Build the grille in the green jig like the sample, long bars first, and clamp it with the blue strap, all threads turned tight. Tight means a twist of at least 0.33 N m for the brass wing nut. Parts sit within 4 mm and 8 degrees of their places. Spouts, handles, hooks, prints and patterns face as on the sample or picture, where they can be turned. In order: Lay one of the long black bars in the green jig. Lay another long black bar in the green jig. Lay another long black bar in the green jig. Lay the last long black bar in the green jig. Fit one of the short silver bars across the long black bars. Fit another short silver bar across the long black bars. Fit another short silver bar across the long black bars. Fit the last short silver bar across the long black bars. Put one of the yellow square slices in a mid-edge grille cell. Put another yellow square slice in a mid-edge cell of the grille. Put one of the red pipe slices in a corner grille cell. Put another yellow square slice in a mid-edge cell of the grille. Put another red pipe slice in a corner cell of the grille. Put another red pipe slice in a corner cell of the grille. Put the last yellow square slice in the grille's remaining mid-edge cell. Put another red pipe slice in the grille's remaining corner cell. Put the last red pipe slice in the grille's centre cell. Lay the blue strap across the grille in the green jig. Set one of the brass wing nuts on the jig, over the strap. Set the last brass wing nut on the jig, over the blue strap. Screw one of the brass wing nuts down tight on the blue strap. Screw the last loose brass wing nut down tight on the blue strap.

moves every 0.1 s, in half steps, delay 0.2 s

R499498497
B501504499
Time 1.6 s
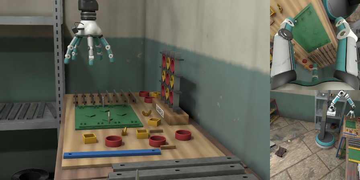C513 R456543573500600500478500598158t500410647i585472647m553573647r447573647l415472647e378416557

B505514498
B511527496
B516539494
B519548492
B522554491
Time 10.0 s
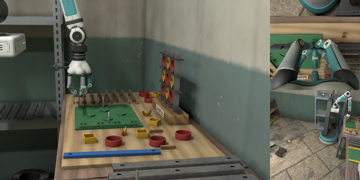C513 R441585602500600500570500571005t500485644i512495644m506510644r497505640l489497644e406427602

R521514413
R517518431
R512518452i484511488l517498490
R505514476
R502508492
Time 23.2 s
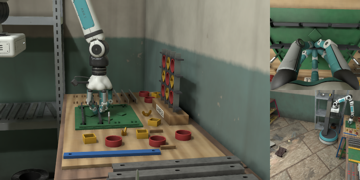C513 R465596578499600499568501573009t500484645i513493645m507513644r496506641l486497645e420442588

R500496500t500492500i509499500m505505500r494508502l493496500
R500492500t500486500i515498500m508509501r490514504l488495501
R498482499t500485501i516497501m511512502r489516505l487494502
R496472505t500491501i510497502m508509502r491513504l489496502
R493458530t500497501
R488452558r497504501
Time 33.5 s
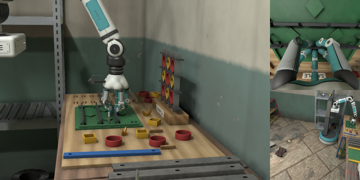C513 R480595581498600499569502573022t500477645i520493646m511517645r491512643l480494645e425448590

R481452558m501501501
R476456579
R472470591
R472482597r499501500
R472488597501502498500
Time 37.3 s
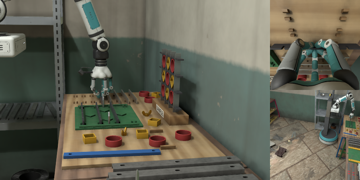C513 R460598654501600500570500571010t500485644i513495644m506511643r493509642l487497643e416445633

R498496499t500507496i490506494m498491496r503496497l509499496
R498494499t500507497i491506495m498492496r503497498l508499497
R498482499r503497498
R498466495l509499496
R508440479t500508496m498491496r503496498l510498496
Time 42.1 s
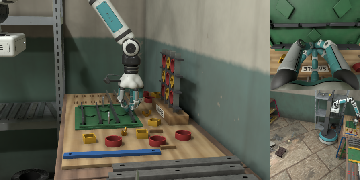C513 R496595584498600500570502571005t500486645i512495644m506510644r496504640l488497644e430456592

R498504495
R497506496
R498506499t499514491i485515487l517493491
R497502501
Rt499514491i485515488m499482491
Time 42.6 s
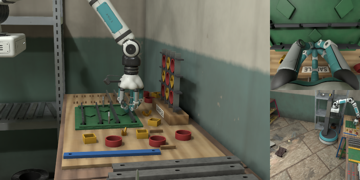C513 R496596583498600500570502571005t500486645i512495645m506510644r496505640l488497644e430457592

Rt499514491l517492491
Rt499514491m500482491
R497502501t499514491
Rt499510494i487507491m496489493r504495496l512498494
Rt500504498i496504497m500495498r501498498l505498498
R497500501t500499500i501500500m501500500r500501500l499500500
Rm501500500r500501500
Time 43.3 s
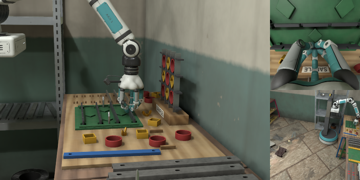C513 R496596583498600500570502571005t500486645i512495645m506510644r496505640l488497644e430457592

Ri501501500m501501500r500501500
R500500500t500500499i501501500r499501500l500499500
Rt500497500i503500500m502502500r498502500l498498500
R500496500t500492500i509499500m506506500r494508502l492496500
R500492500t500486500i515497500m508509501r491513504l486493501
R497482501t500486501i516497501m510512502r489516505l483493502
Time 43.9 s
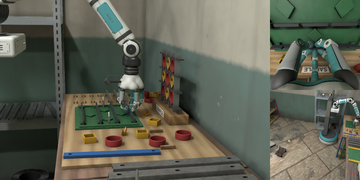C513 R496596584498600500570502571010t500483645i515493645m507513645r495507640l485497645e430457592

R497474505t500491501i510497501m507509502r491513504l489496502
R501464531l495498501
R503458563
R503466588i500500501m501501500r498502501
R503476597
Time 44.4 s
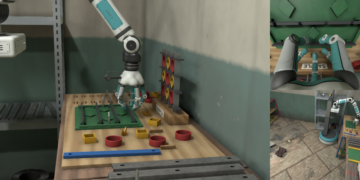C513 R496592585498600500570502571043t500468646i530490646m517525646r484522645l469490646e429453593

R504486599501498498500
R506488600
R503492601r500501500
R503496601
R504498599501500498500
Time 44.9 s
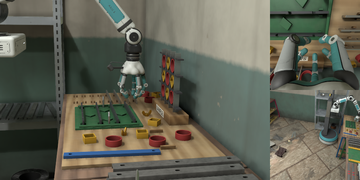C513 R498585612499600499570501572047t500468646i530490647m518526646r481525646l469490646e427450607

R504500599
R504504599
R505506597
R505510593
R504514586
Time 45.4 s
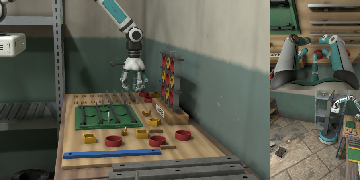C513 R499585640499600499570501572048t500468646i530490647m518526646r482526646l469490646e427454621

R501520567
R501522545
R500516522
R499508506
hold
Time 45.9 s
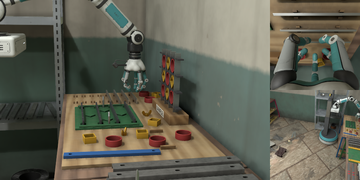C513 R501590660499600499570501572048t500468646i530490647m518526646r482526646l469490646e428463631

R498500499501500498500
hold
hold
hold
hold
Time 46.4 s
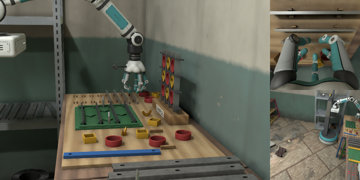C513 R501592662500600500570500572048t500468646i530490647m518526646r482526646l469490646e428464632

R498496495
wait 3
R496500498
R493502501
R493506501
R494512499
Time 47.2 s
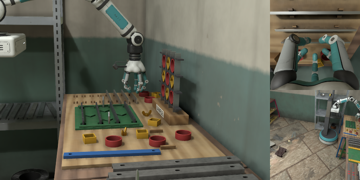C513 R501591661500600500570500572048t500468646i530490647m518526646r482526646l469490646e428463632

R496520498
R496522498
R498516499
R498508499
R499504497
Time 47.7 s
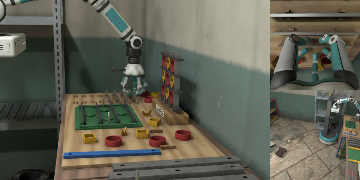C513 R500596662500600500570500572048t500468646i530490647m518526646r482526646l469490646e428466633

R499500497
hold
hold
Rt500503500i496501500m499497500r502497500l502501500
Rt500506500i493502500m497494500r504494500l506502500
Rt500509500i490503500m495492500r506492500l509503500
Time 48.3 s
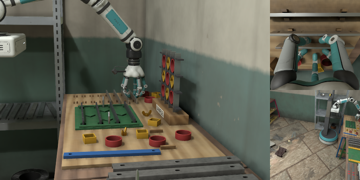C513 R500598662500600500570500572048t500468646i530490647m518526646r482526646l469490646e429467633

Rt500511500i489504500m493491500r506491500l511504500
Rt500511500i488504499m493490500r507490500l511504500
Rt500510500i494502499m495494500r503495500l510503500
Rt500504500i495502500m497496500r503495500l505502500
Rt500501499i498501499m499498499r501498499l501500499
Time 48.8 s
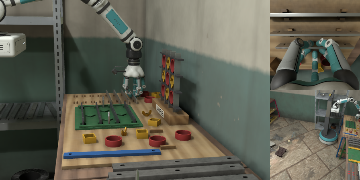C513 R500598662500600500570500572021t500481647i517494647m511515647r489515647l481494647e429467633

Rt500506496i490504494m495491494r506492495l508502495
Rt500512493i482506488m490485489r510486489l516504490
Rt500515491i478508485m488481486r513483486l521505487
Ri481508487m492484489r510487489l517502489
Rr507491492
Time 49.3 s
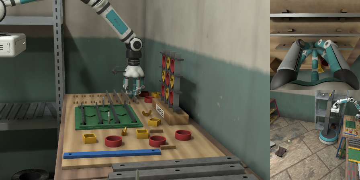C513 R500598662500600500570500572009t500485645i513495645m507512645r494508643l486497645e429467633

R496496498m494485490l516501490
R496488498
R496476498t500511494i486508491m496487493r505494495l513500493
R493462481500492500500t500509495i489507493m498490495r503496497l510498495
R487448452500480500500i488508492m498489494l511498494
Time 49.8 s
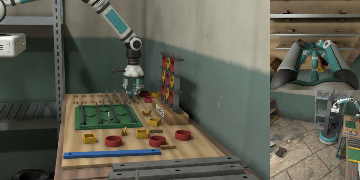C513 R499597662500600500570500572005t500486645i512495645m506511644r496504641l488498644e429466633

R483446428500470500500t500511494i486509490m496486492r505493495l514499493
R480458415500466500500t500513492i483509488m495484491r506492493l516499491
R479472413498464499500i483510488m495484490r507491493l517499490
R479478413497464501500
R479480413499462502500t500513492
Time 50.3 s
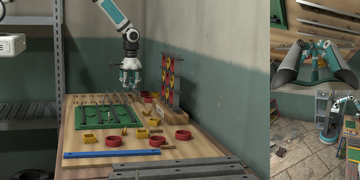C513 R496586646501600500552500586005t500486645i512495645m506511644r496505641l487497644e425453625

R480482411499462502500
R480484411498464499500
R478486412498464499500i483511487m496484490l517498490
R478488412497462501500
R480490411499462502500
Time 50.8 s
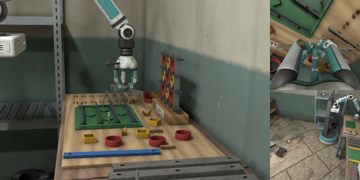C513 R491582625501600499523501597005t500486645i512495645m506511644r497504641l488497644e422444614

R479492413499464502500
R479494413498464499500t500514491m497483491l517497491
R479494413498462499500
R478496412499462502500
R479498413499464502500
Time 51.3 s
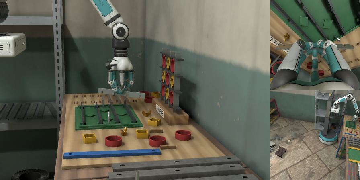C513 R485580600501600499485502599005t500486645i512495645m506511644r497504641l488497644e419439602

R479500413497464501500
R479500413498462499500i483512487r506491492l516496491
R479504413498462499500
R479508415497464501500
R479514419497464501500
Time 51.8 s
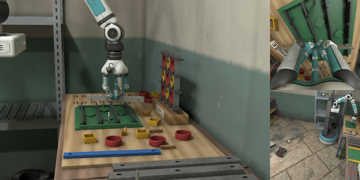C513 R480581576501600498452502587005t500486645i512495645m506510645r497504641l488497644e417438590

R482518430499470502500t499514491i483513487m498483491r507490492l516495491
R486522445500476500500
R492522465498484499500
R496514485
R497506496
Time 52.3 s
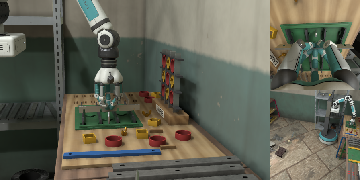C513 R476586557501600498429502571004t500486645i512495645m506510645r497504641l488497644e417441579

Rt499515491i483514486m499483491r507490491l516494492
hold
hold
hold
Rt499515491i484514487m500483491r507489490l516493492
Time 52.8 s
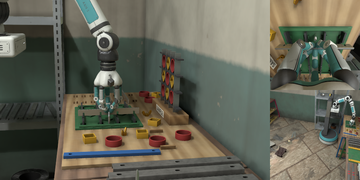C513 R476588556501600497428503570005t500486645i512495645m506510645r497504641l488497644e418443578

R498496504
hold
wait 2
R496502503
R494508504497498501500
R495512502t499514491i485515487m501483492r507489489l515492492
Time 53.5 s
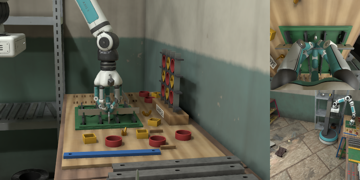C513 R476588557501600497428503570004t500486645i512495645m506510644r497504641l488497644e418443578

R497510501
R498512499
R497518501
R497520501
R500516500
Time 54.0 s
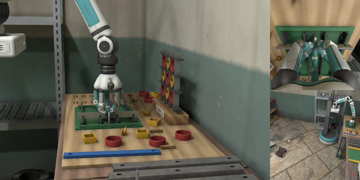C513 R475591557500600496428503569004t500486645i512495645m506510645r497504640l488496644e420445578

R498512499
R498506499
hold
hold
Rt500508496i491506495m499493497r504494495l507498497
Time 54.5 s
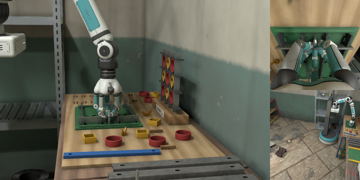C513 R475596557500600496428503569004t500486645i512495645m506510644r497503640l488497644e422448577

R499500502t500499500i499500500m499500500r500499500l501500500
Ri501500500m501500500r500501500l499500500
Rm501501500r499501500
R498500504t500500499i501501499l499499499
Rt500500499m501501500r499501500l499499500
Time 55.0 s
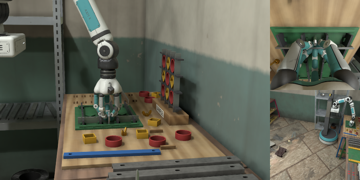C513 R475595557500600496428503569007t500483646i514493646m506511645r496504641l487497645e422448577

R496496503t500496499i504499499m504505500r497505501l495497500
R497492501t500490500i510498500m509510501r492512504l488495502
R497482501t500485500i516497500m513515501r488517505l482493502
R497472505500502500500t500488501m515517501r488516505l479492502
R502462532500514500500t500494501i508498501m513515501r492511503l481493501
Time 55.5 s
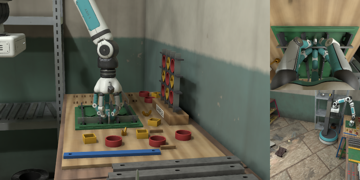C513 R475594557500600496428503569021t500477645i520492645m511516645r492511642l482495644e421447578

R507458561500528500500m505507501r495507502l490496501
R509466579500534500500m498499501l501501501
R510478582501536498500m495495501l506502501
R510486582501538498500l507503500
R510488582501538498500
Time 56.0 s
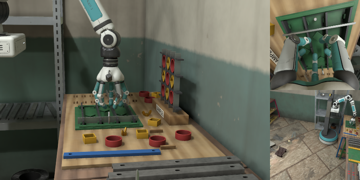C513 R477586571500600496443503582051t500468647i531490646m522530646r482525646l464488647e419441585

R512490583503536499500
R512490583503536499500l501500500
R510492582502538501500
R510494582501538498500
R510496582501538498500
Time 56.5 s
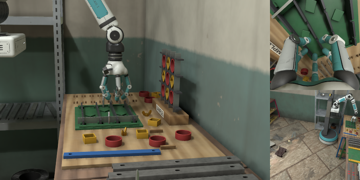C513 R480583591500600496472503596048t500468647i531490646m519526647r481525646l469490647e419439597

R510496582503538499500
R510498582503536499500
R511500580503536499500
R511502580503538499500
R511500580503538499500
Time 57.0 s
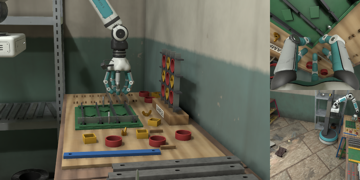C513 R483583614500600497507503600048t500468647i531490646m519526647r481525646l469490647e420440608

R510502582503536499500
R510504582503536499500
R511506580503538499500
R511510580503538499500
R510512578501536498500
